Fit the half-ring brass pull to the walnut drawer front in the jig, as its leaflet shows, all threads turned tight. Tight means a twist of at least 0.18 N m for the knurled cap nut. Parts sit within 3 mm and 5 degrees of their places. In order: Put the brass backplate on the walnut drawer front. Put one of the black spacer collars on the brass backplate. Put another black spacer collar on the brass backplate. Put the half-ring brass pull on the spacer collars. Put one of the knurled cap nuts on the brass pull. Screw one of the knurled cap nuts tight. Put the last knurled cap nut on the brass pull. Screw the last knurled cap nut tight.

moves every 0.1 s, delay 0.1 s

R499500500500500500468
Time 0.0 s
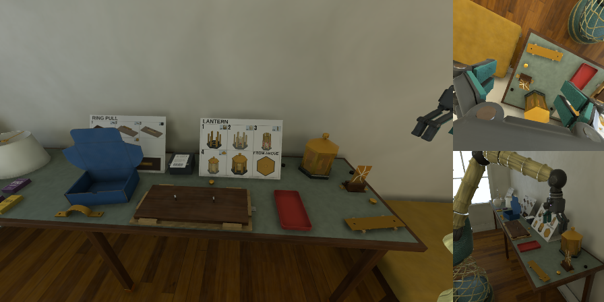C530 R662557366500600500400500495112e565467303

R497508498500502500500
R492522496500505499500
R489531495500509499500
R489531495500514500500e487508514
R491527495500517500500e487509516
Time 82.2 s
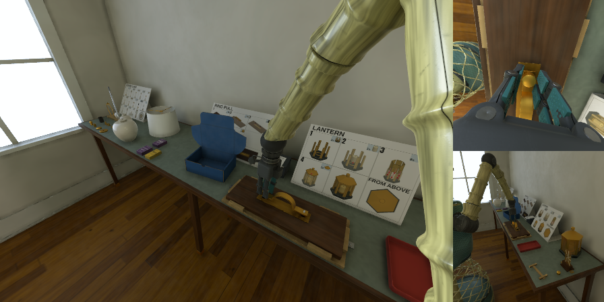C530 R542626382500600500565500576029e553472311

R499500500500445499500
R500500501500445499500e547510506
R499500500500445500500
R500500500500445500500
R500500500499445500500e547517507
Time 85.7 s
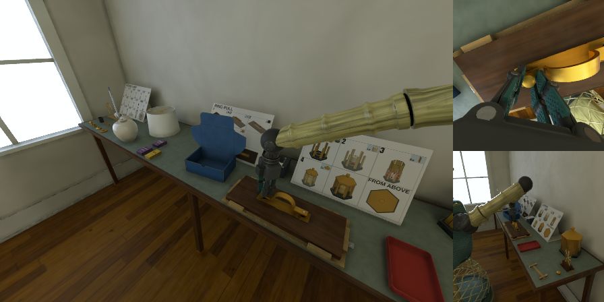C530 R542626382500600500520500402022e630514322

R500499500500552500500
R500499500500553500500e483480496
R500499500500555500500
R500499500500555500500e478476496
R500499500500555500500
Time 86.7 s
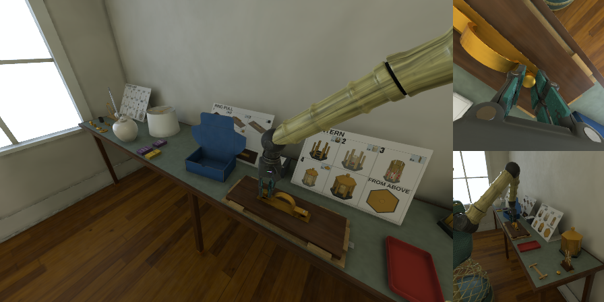C530 R542626382499600500404499528022e606490317

R500499499500555499500
R500499500500546500500
R500499500500530499500e475489497
R500499499500521499500
R500499499500518500500
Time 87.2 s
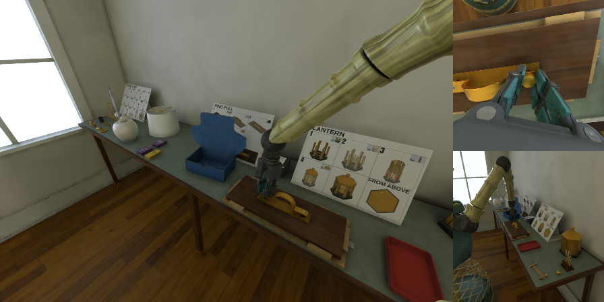C530 R542626382500600500454500589022e587479315

R500499499500518500500
R500499499500518500500
R500499499500528500500e477493497
R500500499500543500500
R500500499500552500500e457490495
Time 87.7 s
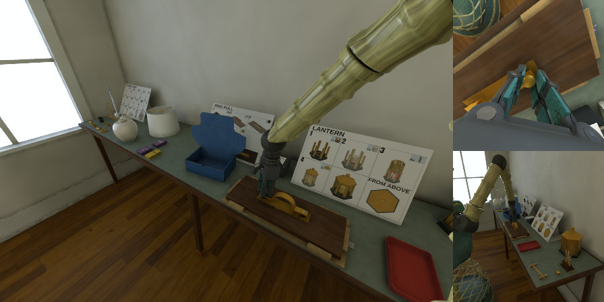C530 R542626382499600500498500600022e577476313

R500500499500555500500
R500500499499555499500e452494495
R500500499499555499500
R500500499500541499500
R500500499500518499510
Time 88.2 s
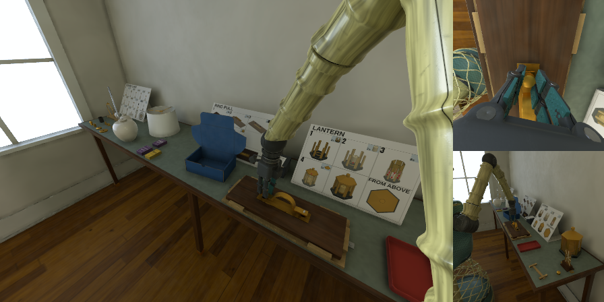C530 R542626382499600500584500555022e554472311

R500500499500489499507e508500501
R500500499500463499500
R500500500500449500500
R500500500500445500500e545506505
R500499500500444499500
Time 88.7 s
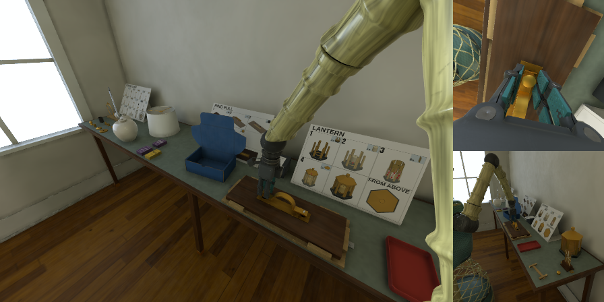C530 R542626382500600500548500587029e560472312

R500499500500445499500e547510506
R499500500500445500500
R500500500500445500500
R500500500500445500500e546519506
R499499500499445500500
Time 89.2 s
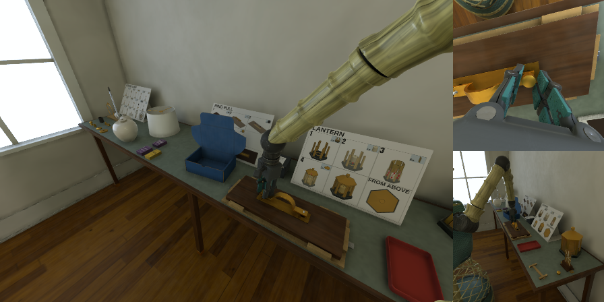C530 R542626382500600500448500585029e584478314

R500500500499445500500e544524507
R500501500500446500500e541525506
R500500500500445500500e539526505
R500500500500445499500e535526505
R499500500500445500500
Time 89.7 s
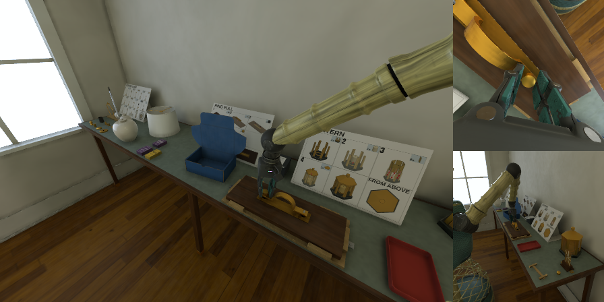C530 R542626382500600500400500498029e608491318

R499500500500445500500e529525505
R500500500500445500500
R500500500500445500500e524524504
R499500500500445500500
R500500500500447500500e519522503
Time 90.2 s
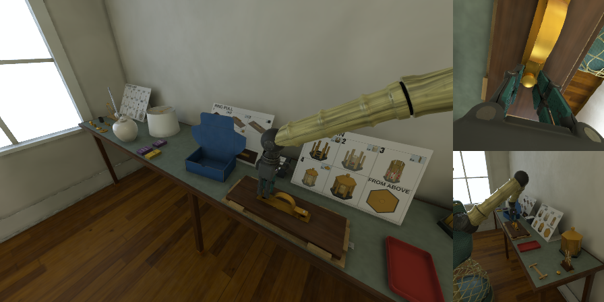C530 R542626382500600500452500412029e623505320

R500500499500447499500
R499500499500447499500e515520503
R499500500500447500500
R500501500500448500500e514519502
R500500500500448500500
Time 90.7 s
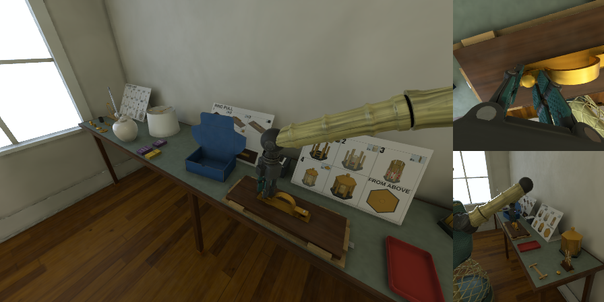C530 R542626382500600500548500412029e631515322

R499500500500447500500e510516502
R499499500500454500500
R500500500500474500500
hold
hold
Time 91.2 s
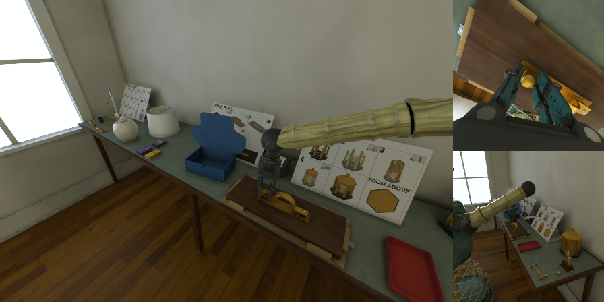C530 R542626382500600500594500467029e636522322

R499500499500522500483e497496500
R499500499500544500500
R499500500500552500500e491485498
R500499500500553500500
R500499500500553500500e489483498
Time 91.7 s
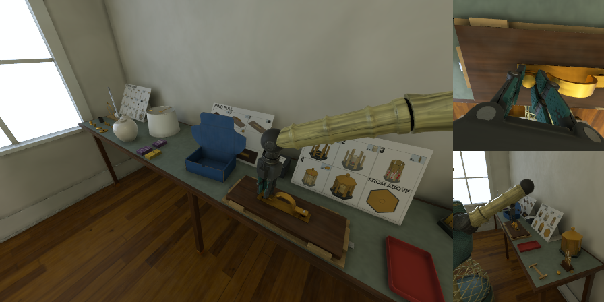C530 R542626382500600500557500418022e633518322

R500499500500553500500
R500499500500553500500e487482497
R500499500500553500500
R500499500500554500500e483479496
R500499500500555500500
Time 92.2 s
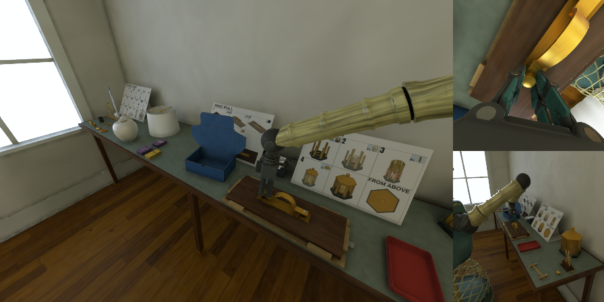C530 R542626382500600500462500408022e626509321

R500499500500555500500e478477496
R499499500500555500500
R499499500500555500500e473475496
R500499500500556500500
R500499500500556500500e467474495
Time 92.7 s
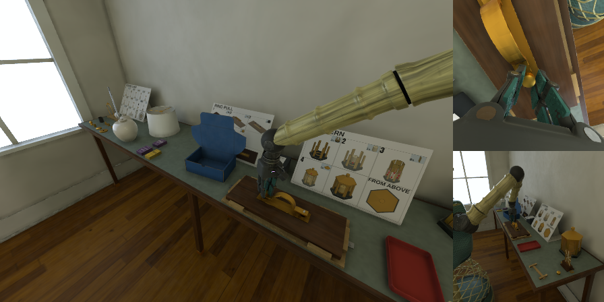C530 R542626382499600500401499486022e614496319

R500499500500555500500
R500499500500546500500e468480496
R500499500500531499500
R500499500500521499500
R500499500500518500500
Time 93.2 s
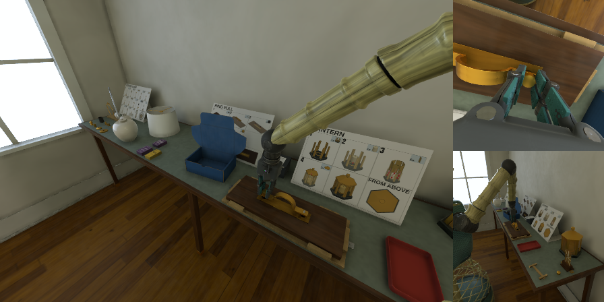C530 R542627382500600500422499562022e598485316

R500499500500518500500e487494498
R500499500500518500500
R500499500500528500500e478490498
R499500500500543500500
R499500500500552500500e456484495
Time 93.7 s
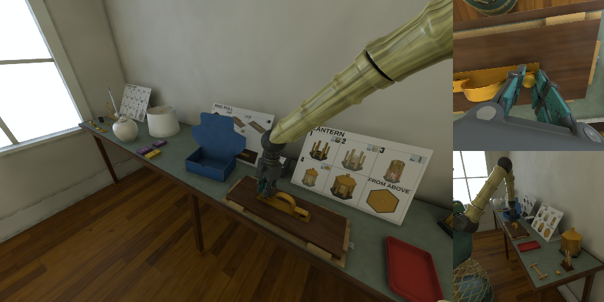C530 R542627382499600500457500590022e589481315

R499500499500555499500
R500500499500555499500e453488494
R500500499500555499500
R500500499500545500500
R500500500500530500500
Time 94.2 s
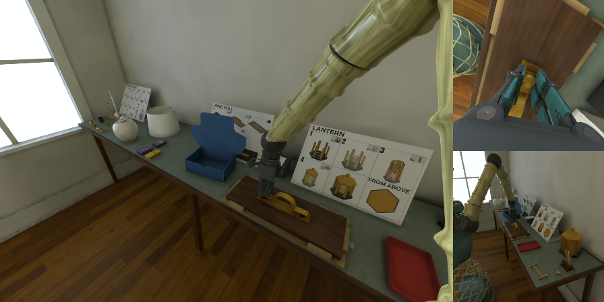C530 R542627382500600500555500584022e565473312

R500500500499521499500
R500500500499519499500
R500500499500518500500e487499498
R500500499500518500500
R500500499500513500500
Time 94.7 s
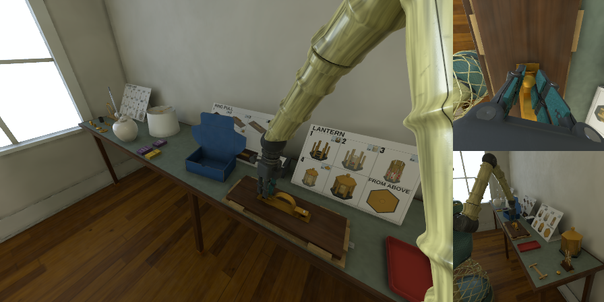C530 R542626382500600500583500555022e554472311

R500500499500505500510
R500500499500487500507e511500501
R500499500500463499500e530502503
R500500500500448499500
R500500500500445500500
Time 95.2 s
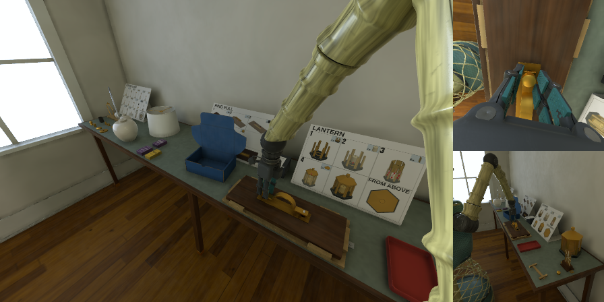C530 R542626382500600500565500576029e557472312

R499500500500445500500e548509506
R499499500500445500500
R500500500500445500500e547515506
R500500500499445500500
R500500500500445500500e546520507
